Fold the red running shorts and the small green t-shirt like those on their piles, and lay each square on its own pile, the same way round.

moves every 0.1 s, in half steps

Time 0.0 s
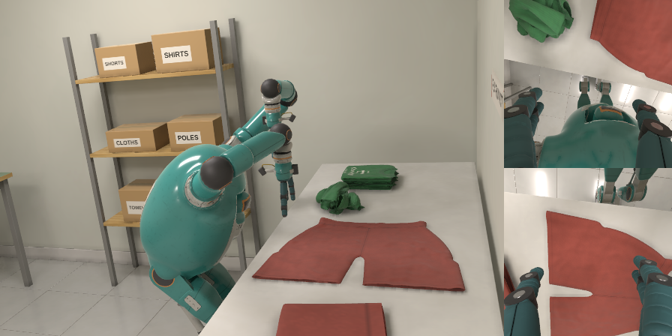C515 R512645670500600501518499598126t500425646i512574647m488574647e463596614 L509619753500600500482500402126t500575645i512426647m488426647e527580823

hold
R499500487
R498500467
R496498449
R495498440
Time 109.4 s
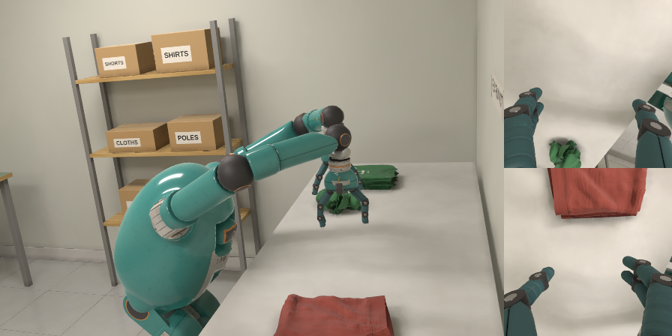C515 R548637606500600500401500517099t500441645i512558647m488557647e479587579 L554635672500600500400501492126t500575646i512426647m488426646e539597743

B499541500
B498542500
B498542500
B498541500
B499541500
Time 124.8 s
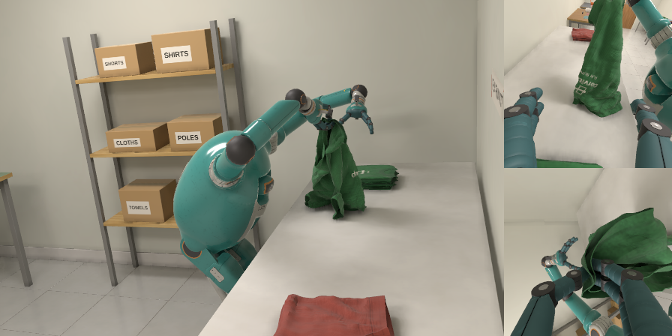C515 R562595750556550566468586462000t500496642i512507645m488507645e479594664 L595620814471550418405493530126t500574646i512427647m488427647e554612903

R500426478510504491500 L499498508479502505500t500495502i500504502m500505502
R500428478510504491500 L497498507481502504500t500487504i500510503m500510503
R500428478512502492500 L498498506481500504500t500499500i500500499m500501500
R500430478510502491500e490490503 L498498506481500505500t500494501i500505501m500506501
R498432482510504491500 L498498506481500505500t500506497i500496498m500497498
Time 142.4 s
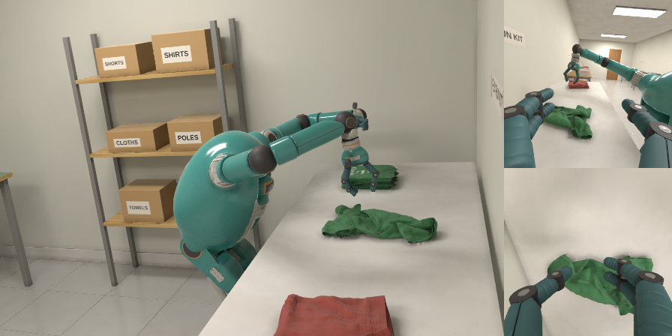C515 R574643680517598494410518540045t500468645i512531647m488531646e495604665 L592618817466497406406500534099t500559646i512443647m488442647e548630911

R421496476505494515500
R423496477504494512500
R428498476504496512500
R435498479504496512500
R441498481502496511500
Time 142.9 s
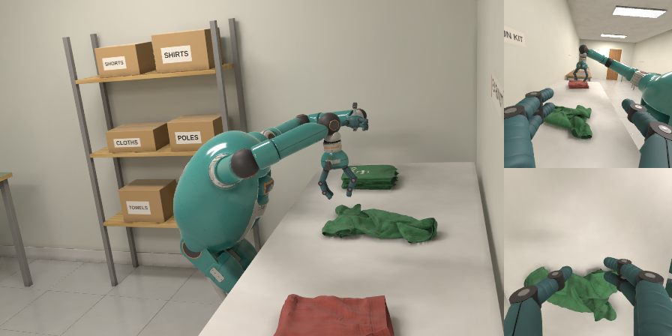C515 R554643675505600499407506536045t500468645i512531647m488531646e481605660 L592618817466497406406500534099t500559646i512443647m488442647e548630911

R446498483503496510500
R456500485502498507500
R474502490
R493500497501500503500
R500500500
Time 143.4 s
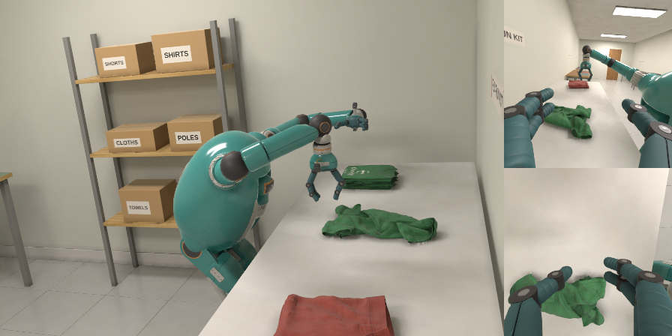C515 R544642672500600500406500534045t500468645i512531647m488531646e474605659 L592618817466497406406500534099t500559646i512443647m488442647e548630911

hold
R500500500 Lt500499500m500501500
R500500504 L497502497506498502500e499502502
R501502509e497494501 L497504492511498504500t500499500i500501500e497498501
R500502511501498498500 L495506490515498506500m500501500
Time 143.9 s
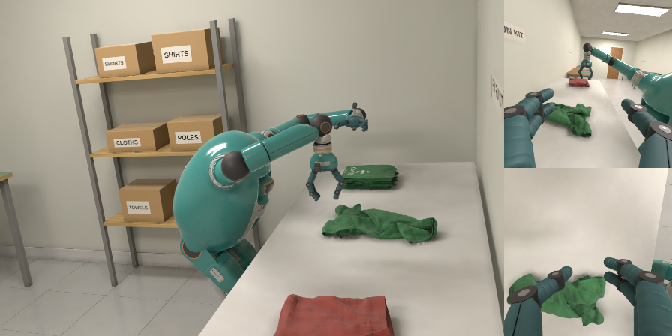C515 R545643673500600500406500534045t500468645i512531647m488531646e474605659 L591619816467500406406497533098t500558646i512443647m488443647e548630911

R499502513 L495506490517496507500i500499500e497488501
R499504513 L495508490519496507500t500495500i500503500m500504500e500496500
R501502513i500499499 L494506489519496505500t500498500m500502500e500498500
R501502515501500498500m500499500 L494506487519496505500t500494501i500505501m500505501
R500506517 L494510487521496506500t500499500i500502500m500501500
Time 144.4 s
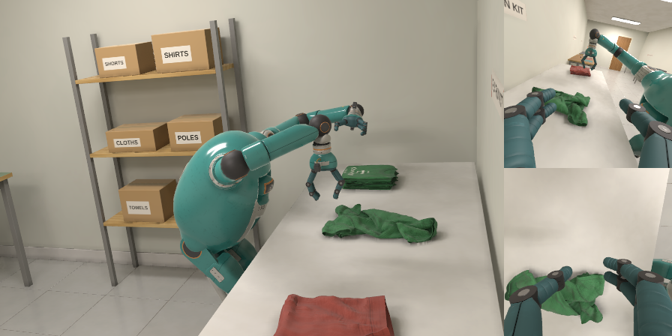C515 R545643676501600501406501533045t500468645i512530646m488531646e474605659 L590621813470514406405486528092t500555646i512446647m488446647e548628911

R501504515503500499500 L492508486523496507500t500496500i500504500m500505500
R501504515503498499500 L493508484522496509500t500501499i500501499m500501499
R500504517 L495508485522494509500t500497500i500503500m500503500
R500506517501500498500 L493510484525494508500t500490500i500508500m500508500
R500506517501500496500t500504500i500498500m500497500 L491510484527494508500t500499500i500502500m500502500
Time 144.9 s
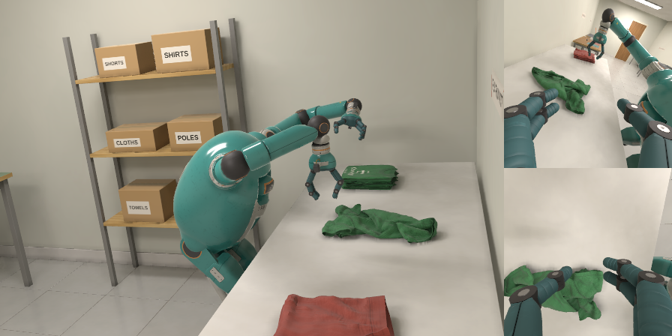C515 R545645681502600502406501533044t500468645i512530646m488530646e474605659 L588624809472533410405474520083t500550646i512450647m488451647e550623909

R500506517t500500501i500501500m500500501 L492508482527496508500t500496500i500505500m500505500
R501506520t500504499i500497500m500497499 L492508482527496508500t500504500i500498500m500497500
R501506520503498499500t500499500i500501501m500501500 L495510481529494509500t500503500i500499500m500499500
R501508520 L493512480530492512500t500501500
R501508520i500501500m500501500 L491510479528490511500i500501500m500501500
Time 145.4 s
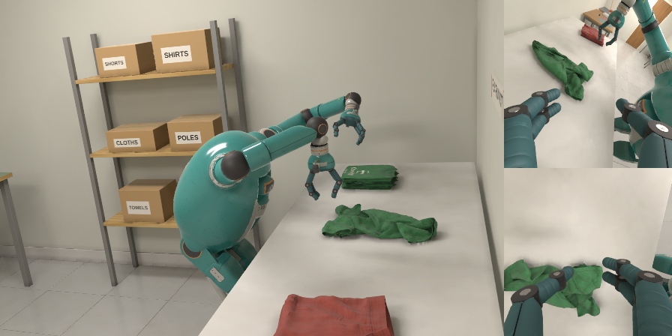C515 R545646686504600503405503532042t500470645i512529647m488529646e474605659 L586627805473553420408462506081t500550646i512452647m488452647e556622904

R501508520501500498500 L490510481524486511500t500495500i500503500m500504500
R501508520501498496500 L490512481521480512500t500497500i500502500m500502500
R500510522 L490510481520476514500t500494500i500504500m500504500
R500510522503500499500 L490510481520476514500t500499500i500502500m500501500
R501510520503500499500t500504500i500498500m500498500 L493510480520476514500t500498500i500503500m500504500
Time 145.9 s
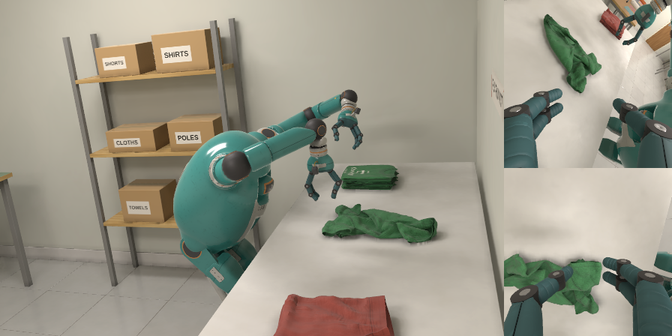C515 R545649692506600504405504531042t500470645i512529646m488529646e475605659 L584630800479566428414452481073t500545646i512455647m488456647e559620900

R501510520503498497500t500500501i500501500m500501500 L491512479519474516500t500492500i500508500m500508500
R502510522t500504499i500497500m500497500 L491510479521474517500t500499500i500503500m500503500
R502510522t500499500i500500501m500500501 L491510479522474515500t500493499i500506499m500506499
R503510520501500498500 L491510479522474515500t500502500i500498500m500497500
R501512520501498496500 L491512479522474515500t500501500i500499500m500499500
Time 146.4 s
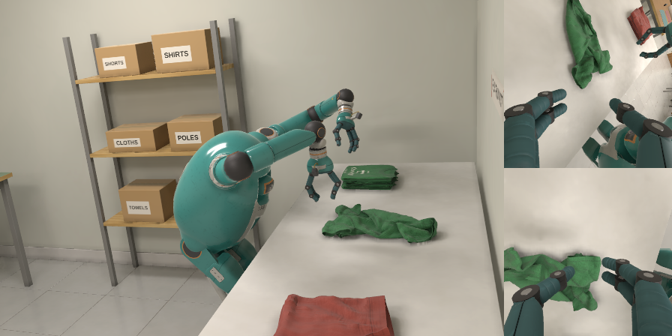C515 R546652697507600506405505531040t500471645i512528647m488528647e476606659 L582633794485577438430448452062t500540645i512461646m488461646e564618894

R501512520 L492512477520474514500t500502500
R501512520503500497500 L492512477520474514500t500499500i500501500m500501500
R503512520i500499499 L492514477521474517500t500499500e520486465
R503512520503498499500t500501500m500499499e504496501 L492514477521474517500i500501500
R503512520501498498500 L492514477522474515500t500496500i500503500m500503500
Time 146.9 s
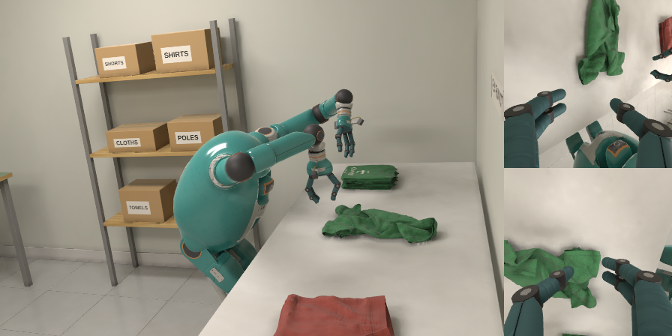C515 R546655703509599508405507530040t500471645i512528646m488528647e478606659 L579637788487586451452451427064t500541646i512460647m488460646e570615884

R503512520501498496500 L489514479522472515500t500497500
R502514518 L490518477518470514500t500493499i500505499m500505499
R502512518503500499500 L490518477513470510500t500498500i500503500m500503500
R502512518503500499500i500499500 L491518479512468509500t500494499i500505500m500505500
R504512519501498496500 L489518479508466507500t500499500i500503500m500502500
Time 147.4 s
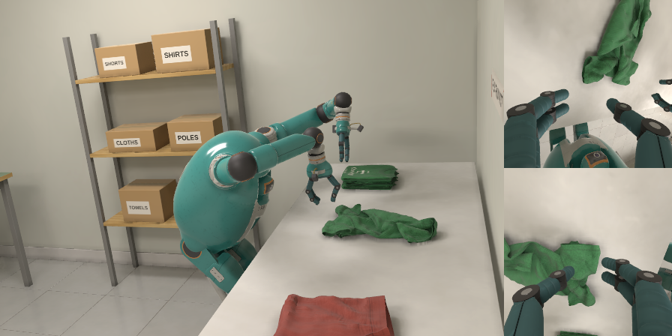C515 R547658708511599509405508529039t500472645i512528646m488527646e479607659 L577642783488592462480460411053t500535645i512465646m488465646e574613875

R504512519501498496500 L490520477509466505500t500495500i500504500m500503500
R502512518 L488522476509466505500t500499500i500502500
R502512516503500499500 L488522476509468505500t500495500i500503500m500504500
R502514516503498497500 L489524479507468505500t500499500m500503500
R502514516501498496500 L491524479506468507500t500495500i500503500m500503500
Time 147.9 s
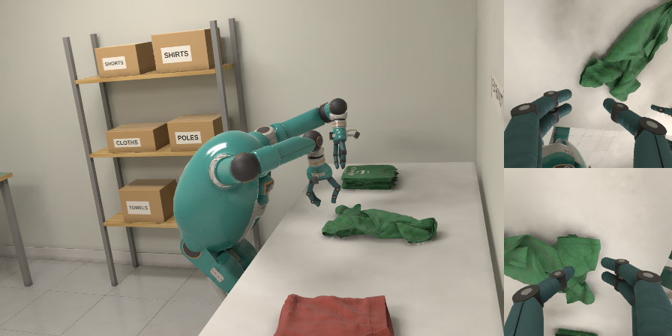C515 R548662713514598511404510528038t500472645i512527646m488527646e481608660 L574648777495594466510467406044t500531645i512469646m488469646e576612869

R502514516 L489524479506468507500t500499500
R503514514501500498500 L491524479507470505500t500496500i500503500m500503500
R503514514501498496500 L491524479509470505500t500500501e506492468
R501514513 L491524479507472505500t500496500i500503500m500503500e505494470
R502514511501498498500 L491524479507472505500t500501500i500501500m500501500e506498468
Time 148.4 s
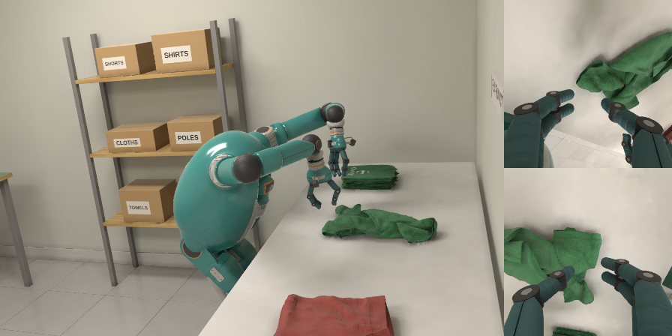C515 R548665717516598512404512527038t500472645i512527646m488527646e483609660 L571654771499596472538474411038t500528646i512472646m488472646e577611861

R504514512 L493524480505472504500e506500474
R502514511503500499500 L493524480502474505500t500501500
R502514511503500497500 L492528482500476504500
R502512511 L493528484501476503500
R503512510501498498500 L493526484501476503500
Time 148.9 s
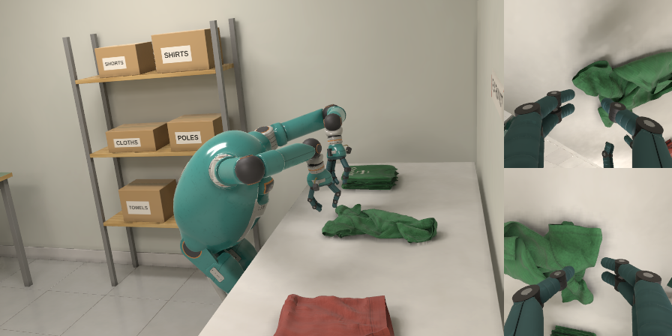C515 R549669720518597514405514526038t500472645i512527646m488527646e485610660 L569662766502597475559479422038t500528645i512473646m488473646e579612855

R501512509501498498500 L493524484499476502500
R501512509 L495526485499478502500
R501510509501500498500 L495526485499480502500
R503510508 L495524485499480504500
R502510507501498498500 L494522487501482503500
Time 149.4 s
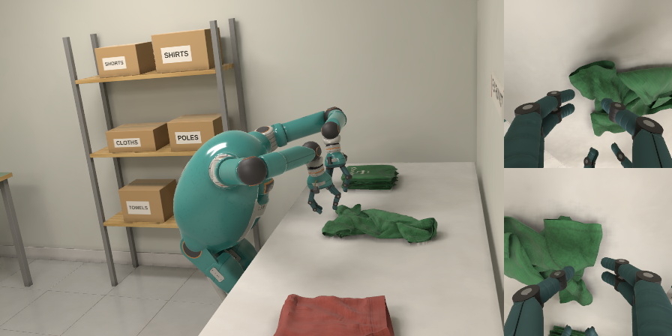C515 R550672722519597514404515526038t500472645i512527646m488527646e487611660 L568668762504597475575480436038t500528645i512473646m488473646e580614850

R502508507 L495522490501484503500
R500508504501500498500 L495520490499486502500
R501506503 L498512493499490502500
hold
L500500500
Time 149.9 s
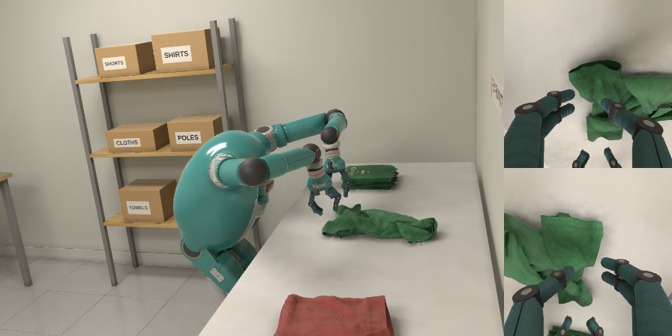C515 R550674723520597515405516525038t500472645i512527646m488527646e487612660 L567672760505597476581482445038t500528645i512473646m488473646e580616847

hold
hold
R501502503500502500500 L498504493500494500500
R502506505500506500500 L495508485500486500500
R502510507499508502500 L494510483499480502500e499494476
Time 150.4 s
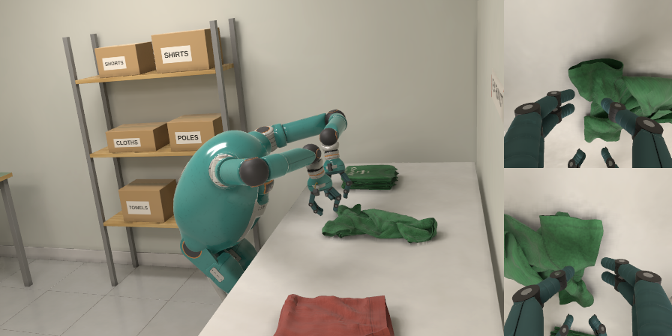C515 R550675724520597514405516528038t500472645i512527646m488527646e488612660 L566674758507597476585482450038t500528645i512473646m488473646e580616845

R502514507499508502500 L495512481500478504500
R502514507498510499500 L493514478500474504500
R503516508498512499500 L493518478501472503500
R503518508497512501500 L493518478499470502500
R504520506499512502500e515502506 L495520481499468504500
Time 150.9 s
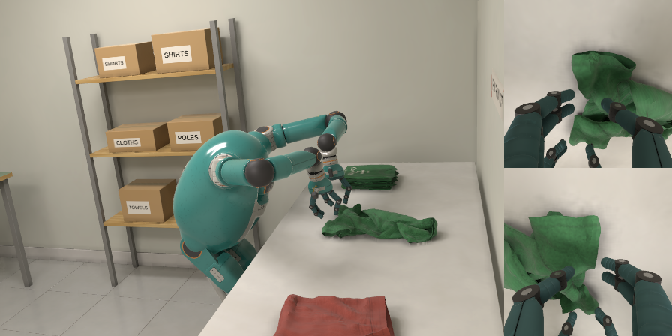C515 R551679726520597510408515537038t500472645i512527646m488527646e492614662 L565678752510597478595485474038t500528645i512473646m488473646e580616837

R505520504500514500500e511502504 L496522483500466504500
R503522503498514499500e516504508 L496522488500466504500
R504522501497510501500 L499520491499472504500
R504522501499508502500 L500522496499480502500
R504522500 L501522498499488502500
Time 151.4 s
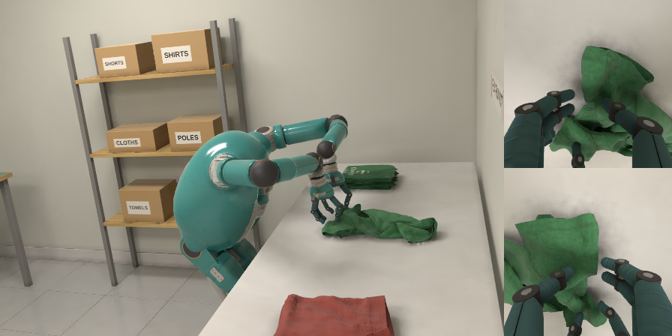C515 R552685726520598507412515546038t500472645i512527646m488527646e496615663 L564684750512598481599488498038t500528645i512473646m488473646e580619832

R504522500 L503522499
R505520498 L504522500500500500500
R503520497 L504520500
R503518499 L505516498
R503514499 L503514497
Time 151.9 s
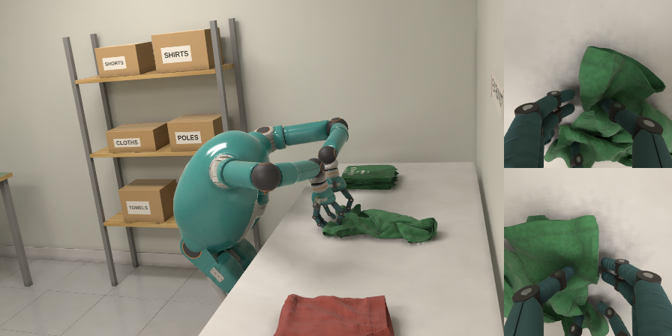C515 R553690726521598507412515546038t500472645i512527646m488527646e497618663 L566689749512598481599488499038t500528645i512473646m488473646e580623832

R503508499
hold
Ri500500501
hold
Li500500501
hold
Ri500501501 L502502501i500499501
Rt500503500i500498500m500497500 Lt500498500i500502500m500503500
Rt500506499i500496500m500496500 Lt500495499i500504499
R503504499t500513496i500490498m500491498 L504504500t500488497i500509498m500508498
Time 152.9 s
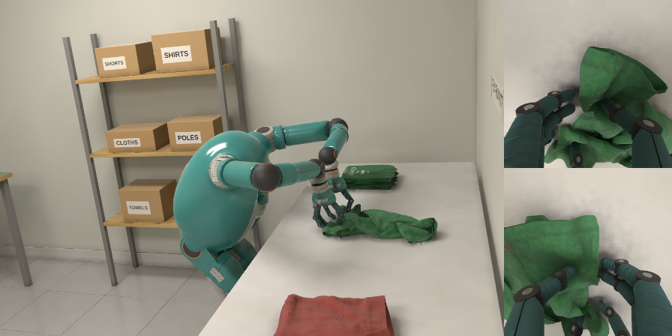C515 R553690726520598507412515546034t500474645i512526646m488525646e497618663 L566689749511598481599488499034t500526645i512475646m488475646e580623832

R503504499t500520493i500484496m500485496 L506504500t500481493i500515496m500514496
R503504499t500525489i500479493m500480493 Lt500480492i500516495m500516495
R503502499t500517493i500485495m500485495 L503502499t500481492i500516495m500516495
R503500499t500510497i500489497m500489497 L504502500t500486494i500514495m500514496
R503500499t500506499m500493499 Lt500490497i500511497
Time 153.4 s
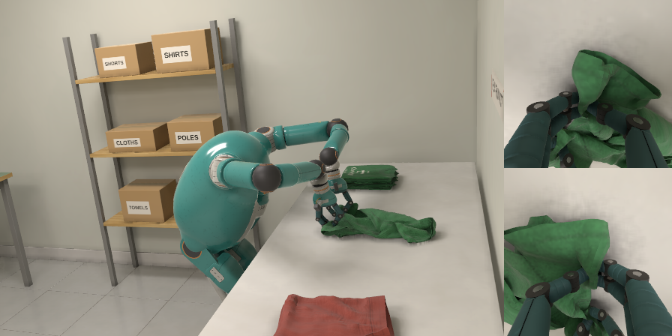C515 R554691725520598507412515546000t500495638i512509642m488509642e497619663 L567690749511598481599488499000t500505638i512491642m488490642e580624832

R503502499t500508498i500491498m500493499 L504500500m500510497
R503502499t500511496i500488496m500490497 L504502500t500488495i500512496m500512496
R503502499t500513495i500487495m500488496 Lt500487494i500514495m500513495
Rt500514493i500485494m500487495 Lm500513495
Rt500515492i500484493m500486494 L502500501t500486493i500515494m500514494
R501500498m500485494 Lt500485492i500515493
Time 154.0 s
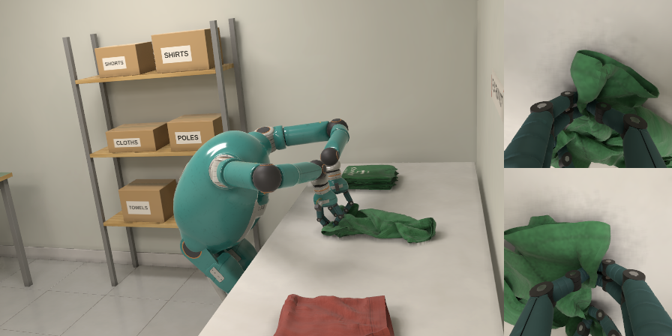C515 R554691725521598508412515546000t500496641i512508645m488508644e497619663 L568691749511598481599488499000t500505640i512492644m488491644e580624832

Rt500516491i500484492m500485493 Li500516493m500514494
hold
Ri500483492 Lm500515493
Lt500484492
Lt500489495i500512495m500511495
Rm500485493 Lt500493498i500509497m500507498
Lt500497499i500506498m500505498
Lm500505498
R500500500 L500500500t500492496i500510496m500509496
R503490497499500497500 L503490503501504498500t500489495i500512495m500511495
R507478492497500497500 L506478507501508496500t500490496i500511496m500510496
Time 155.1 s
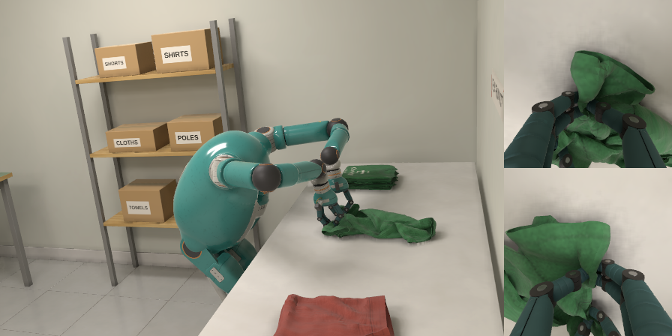C515 R555690725522597507413516546000t500495641i512508645m488507644e497619663 L568689750512597481599487497000t500505642i512492645m488492645e580623832

R508470490497500497500 L505468510502510494500t500491497i500510496m500509497
R508466490497502497500 L506466513503510493500t500491496i500511495m500510496e498472510
R509464488497502497500 L508464512503512493500t500489495i500512495m500511495e498468512
R511462487497500497500 L510462513503512493500i500513495m500512495
R511460487497500497500 L512458513503512493500t500488494i500513494
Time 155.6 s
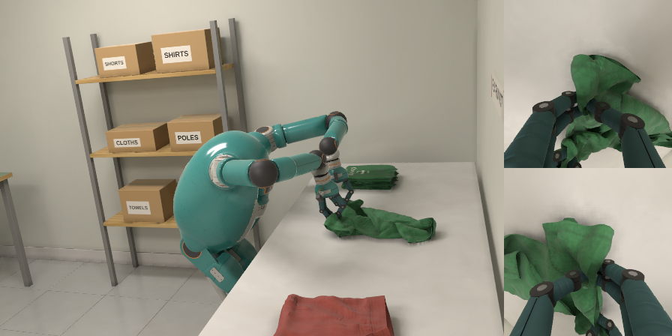C515 R558680721525597504413520546000t500495641i512508645m488507644e495615663 L570679753517597482597481486000t500505642i512492646m488491646e580616835

R511456487495500496500 L512456513504514491500i500514494m500513495
R510454485493500495500e492472503 L514454514502512490500t500487493m500513494
R511452483494500493500e490476503 L515454517502506490500t500486493i500515493m500514494
R512450481495498492500e487480501 L519452518502504490500m500514493
R511450478493496491500 L521450517500504489500t500485492i500516493
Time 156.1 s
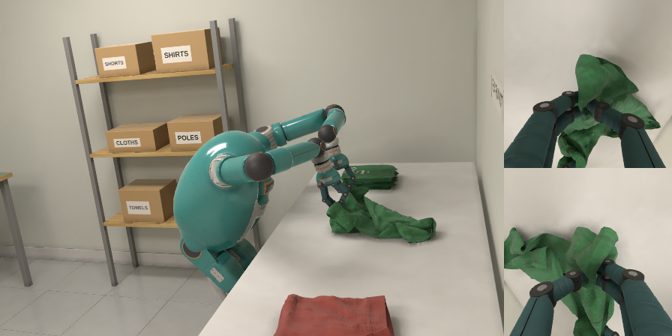C515 R561667717530595499414528544000t500495641i512508645m488507644e492609663 L575666757524595482594472478000t500505643i512492646m488492646e579609840

R511446476491496490500 L523446518500504489500i500516492m500515492
R511444476491498490500 L525446518501502487500t500484491
R511444476493496491500t500517491 L528444517501502487500i500517492m500516492
R511442476493496491500 L530444518501504487500t500483490
R511440476491496490500 L530444516499504487500i500518491
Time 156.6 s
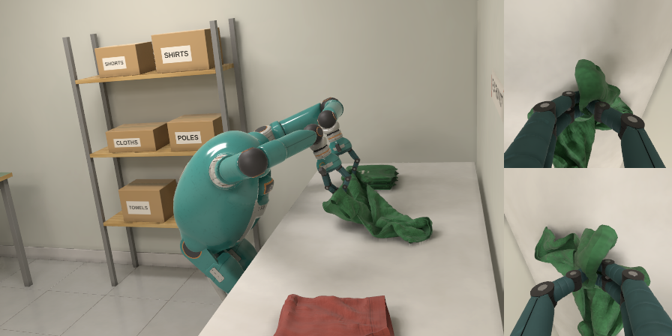C515 R564652710539592493416538538000t500496641i512508645m488508645e488605662 L582651762534592481589462476000t500505643i512492646m488492646e577602846

R513440477491496490500m500484492 L531442514499504487500t500482490m500517492
R514440480491498490500t500517490 L529438513501504486500t500482489m500517491e487470516
R515438482492498488500i500482491 L530438512501504486500t500481489i500519490m500518491e486468514
R519436484492498488500 L529438509499502485500
R521436485492500486500 L529438507498500484500t500480488
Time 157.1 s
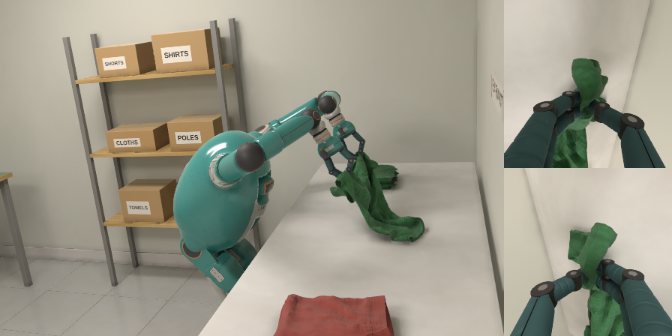C515 R569635705548587487420550533000t500496641i512508645m488508645e486601663 L590635765545587479583450473000t500505643i512492646m488492646e573595851

R521438485492500486500e499480508 L529438507498500484500i500520490
R521436485491500486500 L530436505498500484500
R523436485491500486500 L530436505497498486500
R525436486492500488500 L530436505498500484500
R524438488492500488500 L531438503498500484500
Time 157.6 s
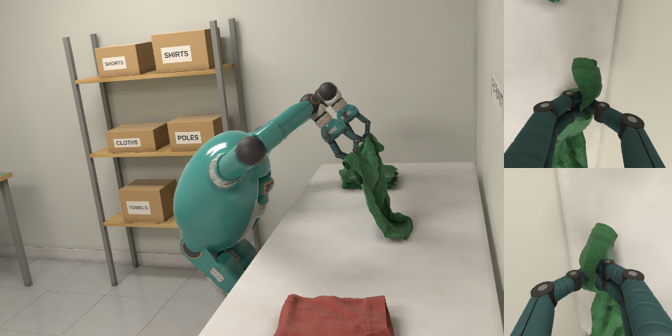C515 R575618701558579481426561528000t500496641i512508645m488508645e487596666 L599617767557579477575438475000t500505643i512492646m488492646e571590852

R521438491492500486500 L527438502498500484500
R520438493492500486500 L523438501499500485500
R518440492492502486500 L522438500499500487500
R517442494494502487500e506480513 L522442500497498486500e486478497
R516442498494500489500e506480513 L518442498497500486500e484476496
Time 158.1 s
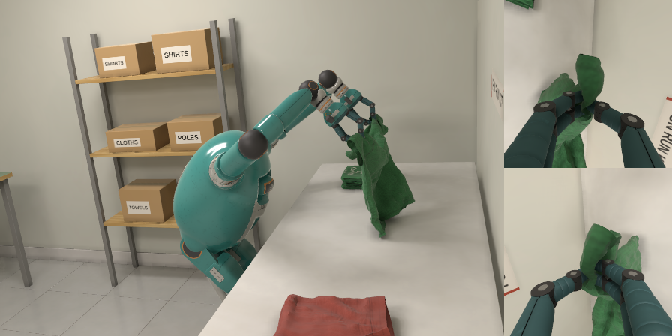C515 R581601698567570476434571525000t500496641i512508645m488508645e489592669 L605601767567570476566429476000t500505643i512492646m488492646e568585852

R513444499494500489500e506482513 L516442498496500488500m500519491
R513446499496500488500 L514444497496500488500
R514448497498500489500 L514446497496500488500
R511448498495500490500 L512448496495500490500
R510452497495500490500 L511450498495500490500
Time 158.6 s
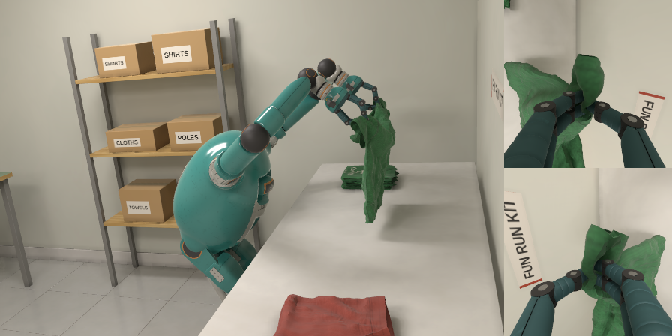C515 R584587698573562473441578521000t500496641i512508645m488508645e491588672 L609586766573562473559422479000t500505643i512493646m488492646e565580850

R509454499497500490500 L510452497497500490500
R509456499497500490500 L510456497497500490500
R509458499497500492500 L509458499497500490500
R507460498497500492500 L507460498497500492500
R507464498498500493500 L507462498498500493500
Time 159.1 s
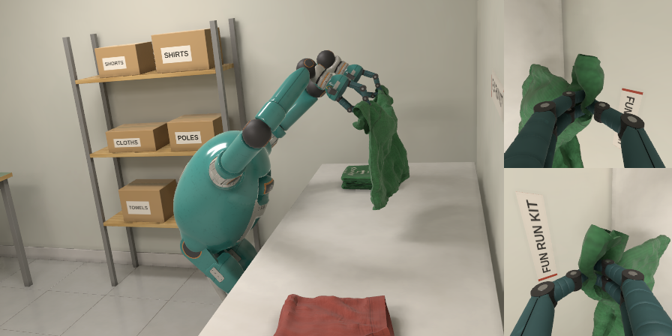C515 R587575697578556472448583519000t500496641i512508645m488508645e493585675 L612574765578556472553417481000t500505643i512493646m488492646e563577848

R505468498498500493500 L504466500498500493500
R505472498498500495500 L504470500498500495500
R502482501
L500494500499500497500
L500500500
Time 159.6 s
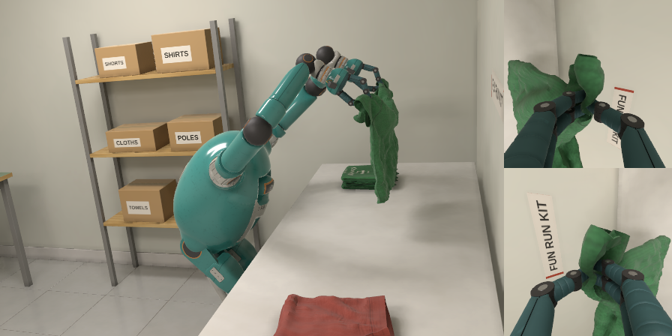C515 R588570697580553471450585518000t500496641i512508645m488508645e494583677 L613569765580553471550415482000t500505643i512493646m488492646e562576847

L500500500500500500500
hold
hold
hold
hold
